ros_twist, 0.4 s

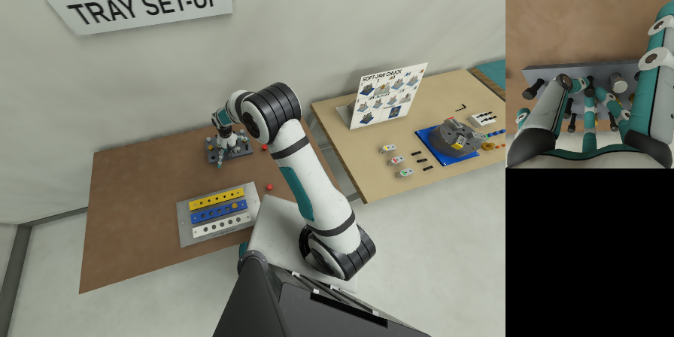R 417 475 62, -1 0 -100, 41 91 0, 15, tips 0 -15 147, 112 -36 130, 9 12 147, -9 13 147, -113 -37 129. Base. Head 18 66. Camera -1 208 875, 39 12 -91, 30 -95 0

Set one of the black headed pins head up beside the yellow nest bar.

twist: {linear: {x: -0.025, y: -0.012, z: 0.068}, angular: {x: 0.00, y: -0.02, z: 0.02}}
gripper: {position: 0.000}
thumb: {thumb_x: 0.000, thumb_y: 0.034, thumb_z: -0.024}
index: {index_x: -0.023, index_y: 0.008, index_z: 0.022}
middle: {middle_x: -0.020, middle_y: -0.026, middle_z: -0.021}
ring: {ring_x: 0.019, ring_y: -0.026, ring_z: -0.020}
little: {little_x: 0.022, little_y: 0.006, little_z: 0.018}
cmd_vel: {linear: {x: 0.000, y: 0.000}, angular: {z: 0.000}}
head: {pan: 0.00, tilt: 0.00}
